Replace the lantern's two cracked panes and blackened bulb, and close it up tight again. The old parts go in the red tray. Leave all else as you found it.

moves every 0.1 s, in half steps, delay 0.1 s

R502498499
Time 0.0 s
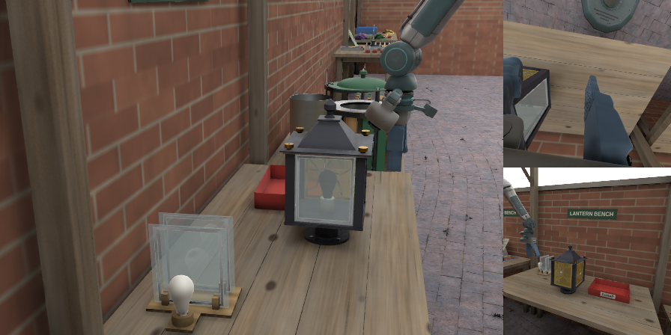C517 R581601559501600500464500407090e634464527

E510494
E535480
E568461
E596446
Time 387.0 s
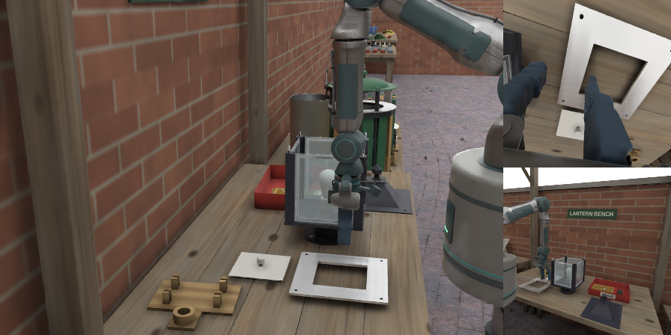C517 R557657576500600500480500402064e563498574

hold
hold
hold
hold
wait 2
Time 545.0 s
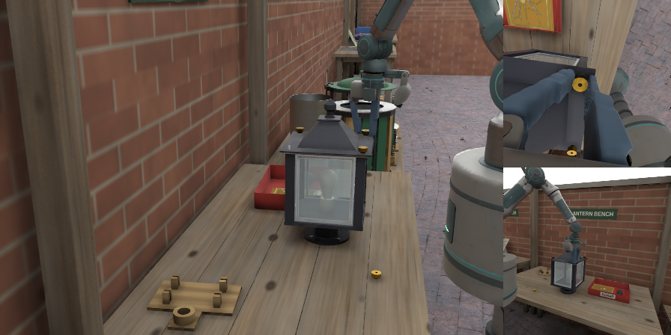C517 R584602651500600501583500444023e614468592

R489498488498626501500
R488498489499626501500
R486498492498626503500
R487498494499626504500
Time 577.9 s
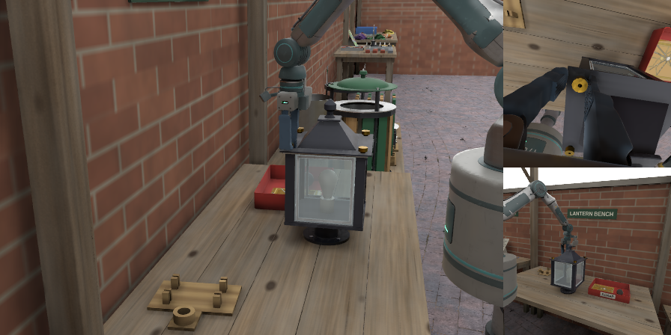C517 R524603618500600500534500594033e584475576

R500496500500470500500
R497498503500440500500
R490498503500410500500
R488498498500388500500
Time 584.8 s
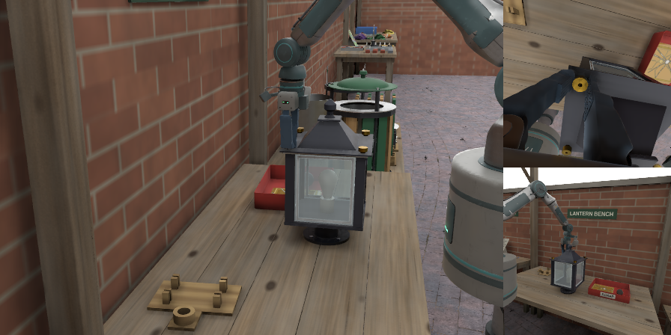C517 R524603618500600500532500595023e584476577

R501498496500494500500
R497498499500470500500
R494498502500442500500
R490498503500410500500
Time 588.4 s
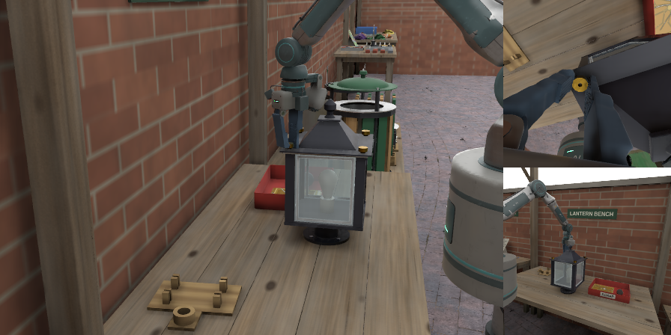C517 R525603617500600500576500565023e584475576

hold
hold
R502496494499530502500
R505496491499562502500
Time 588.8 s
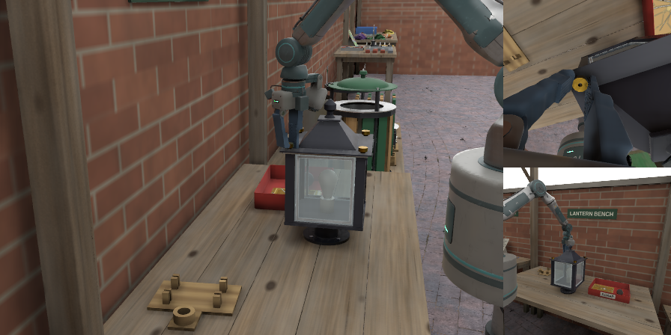C517 R525603617500600500577500564023e585475576

R505496486499594502500
R504496484498612499500
R501496484497622501500
R500496484498624502500
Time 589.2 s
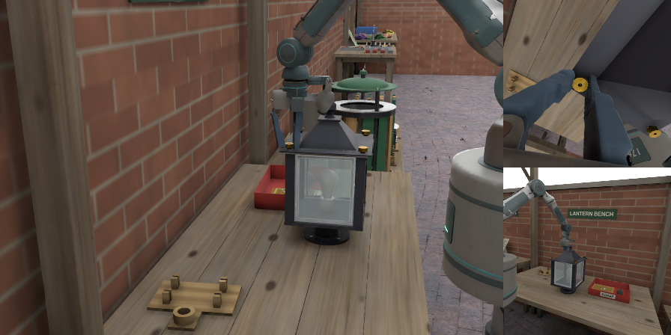C517 R526603615500600501600500491023e585474575

R497496484498624502500
R495496485498624501500
R492496486498624501500
R490496490499624501500
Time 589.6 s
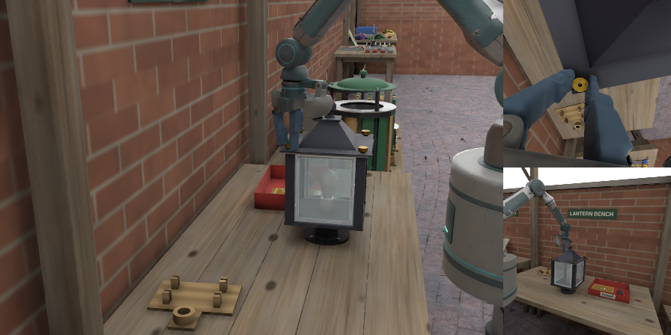C517 R525603613500600501566500425023e584473574

R490496490499626502500
R490496494499626502500
R488496496498624502500
R490496499498624502500
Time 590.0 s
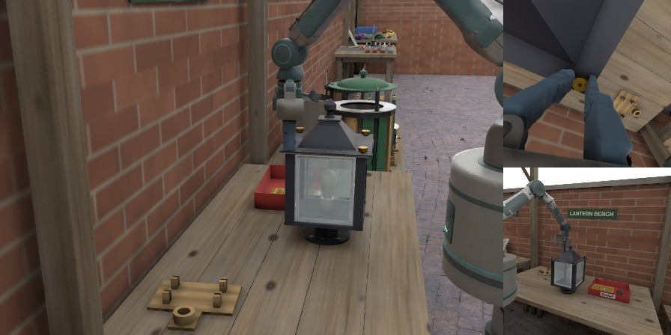C517 R522603612501600500474501403023e583475574

R490498503499624502500
R493498504501624502500
R494498505501624502500
R497498508499626502500
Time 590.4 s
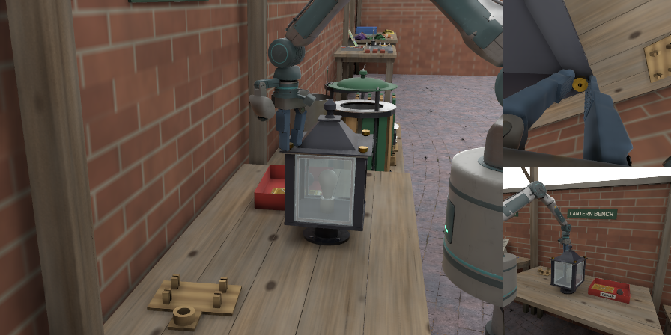C517 R521603614501600500410501457023e582476574

R498498508499626502500
R502498509500626500500
R504498508500624500500
R508498506500624500500
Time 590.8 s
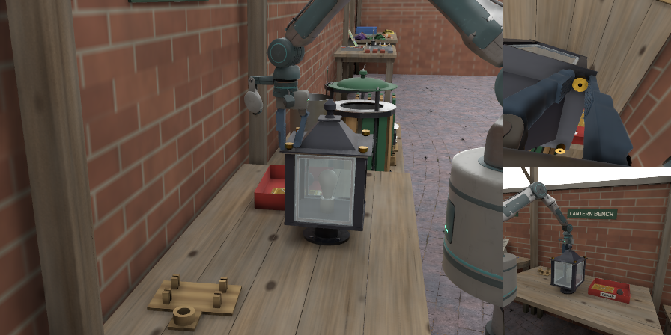C517 R521603616500600500409500542023e582477576

R509498505500624500500
R511498504500626500500
R513498500500626500500
R513498497500622500500
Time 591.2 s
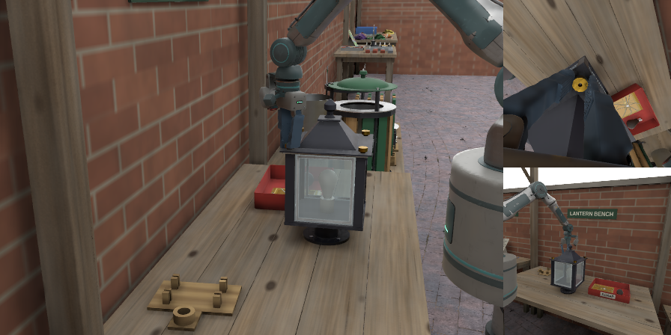C517 R522603618500600500464500593022e583477576

R511498497498604500500
R510498494498582500510
R505498495498548500500
hold
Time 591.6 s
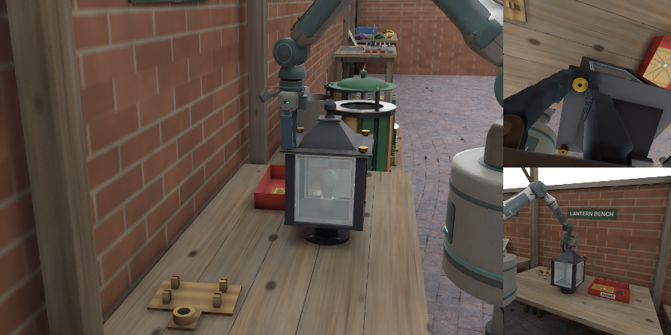C517 R524603618500600500530500595023e584476577

R502498495500502500500
R501498496500494500500
R500498500500470500500
R497498503500440500500
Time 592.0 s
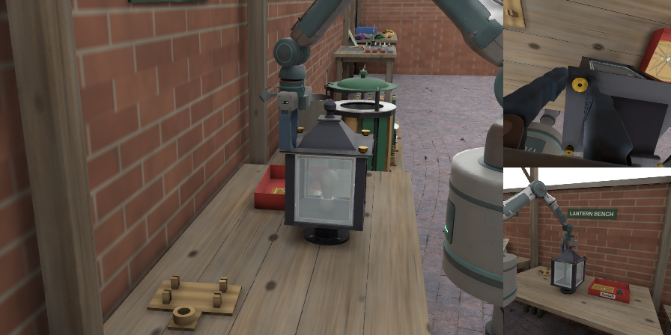C517 R524603618500600500527500596033e584476577

R492498502500408500500
R488498498502388500500
R486496494502378500500
R486496491502374500500
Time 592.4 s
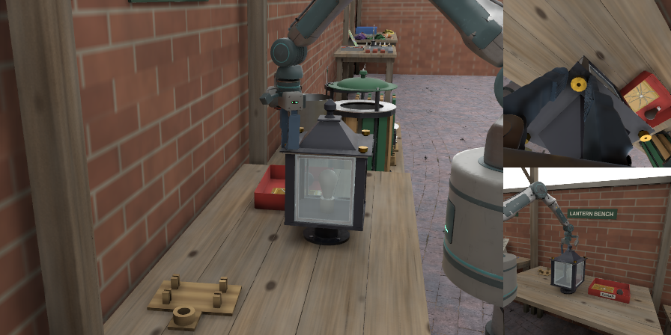C517 R521603618500600500456500590033e582477577

R491496487500374500500
R492498484500376500500
R496498483500376500500
R498498483500376500500
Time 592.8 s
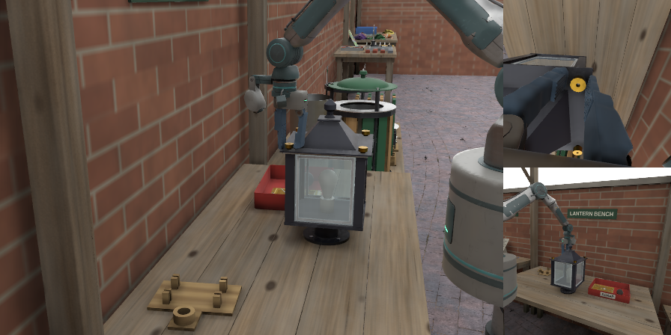C517 R520603616501600500403501524033e581477576

R502496483500376500500
R505496482500376500500
R509496483502376500500
R511498485502376501500
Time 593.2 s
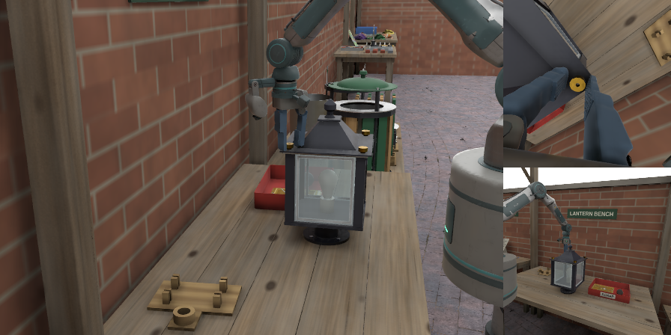C517 R520603613501600500419501441033e582476574

R514498488500376500500
R515498492500374500500
R516498496500374500500
R518498497502376499500
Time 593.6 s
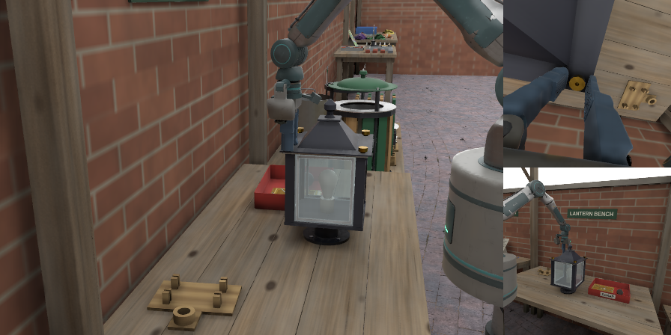C517 R523603611500600500493500400033e583474573

R518496501502376500500
R518496505500376498500
R514498508501376498500
R511498509501376498500
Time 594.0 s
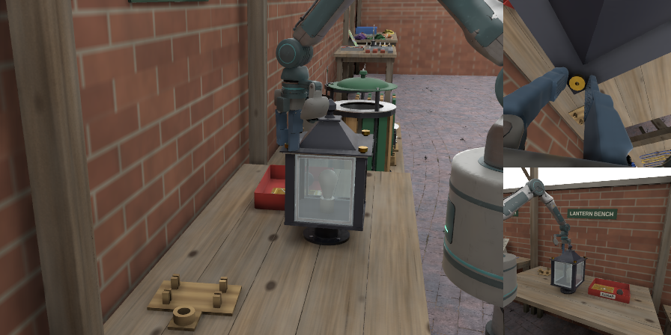C517 R526603612500600500572500430033e585473574

R508498511501376501500
R506496513501376502500
R503498514502374499500
R500498514502378500500
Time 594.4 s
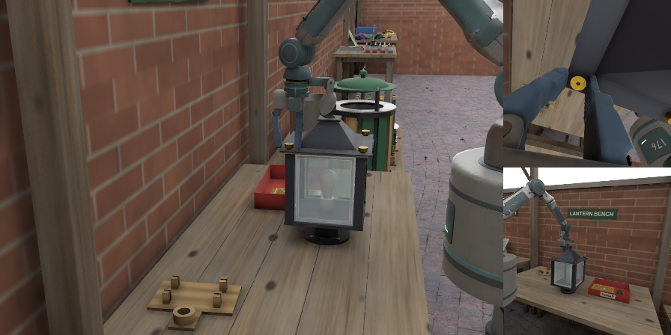C517 R527603615499600500599501510033e585474575

R497498510502394500500
R494498504502418501487
R496496500503452499500
R497496498
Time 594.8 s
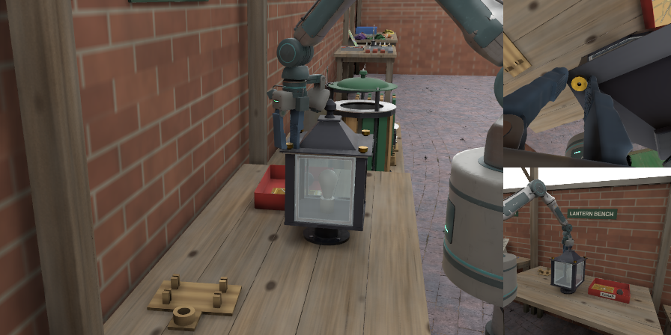C517 R526603617500600500577500564031e585475576

R498496496500498500500
hold
hold
R500496497499500502495
hold
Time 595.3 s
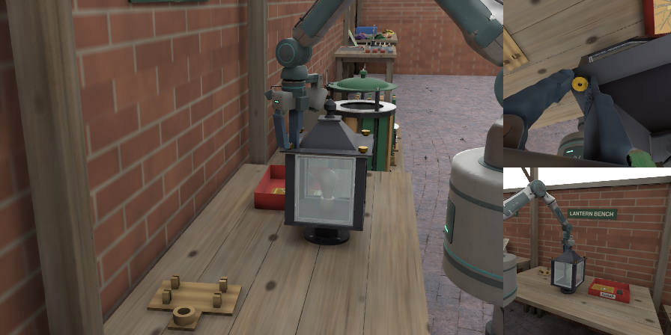C517 R526603617500600500576500565024e584475576

hold
R501496493502530501500
R502496491500560500500
R504496488499592502500
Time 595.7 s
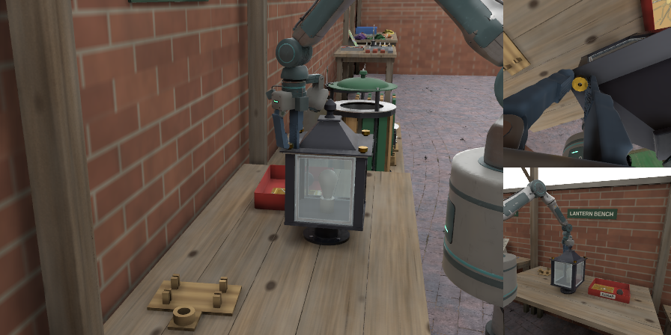C517 R526603617500600500587500550023e585474576

R502496485499610502500
R502496484499620502500
R498496484498620502500
R497496484498620502500
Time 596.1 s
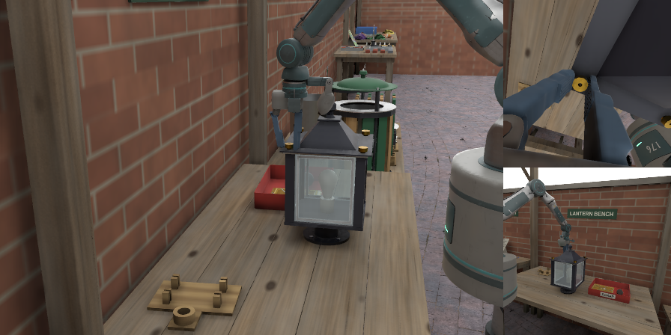C517 R526603614500600501596500473023e585474574

R496496485498620501500
R492496486498620501500
R491496489498620501500
R490496490499620502500
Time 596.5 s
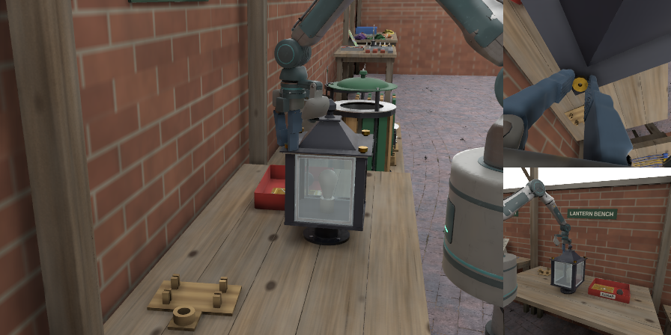C517 R524603613501600501544500410023e584474574

R490496493499620502500
R489496495500620502500
R490496498500616502500
R491496498498598502500
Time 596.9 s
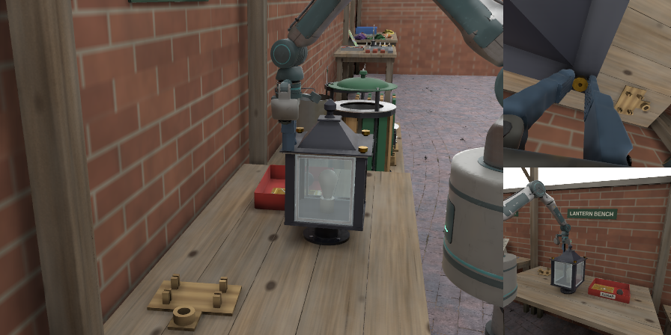C517 R522603613501600500472501404023e583475574

R495496498499576503500
R496496498499558503500
R496496498500550500500
R497496497500542500500
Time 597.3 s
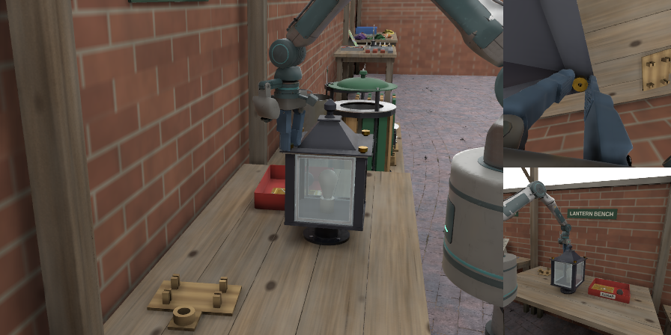C517 R521603613500600500428500430023e582475574

R499496499500534500500
R500496497500526500500
R499496497500520500500
R499496497500512500500
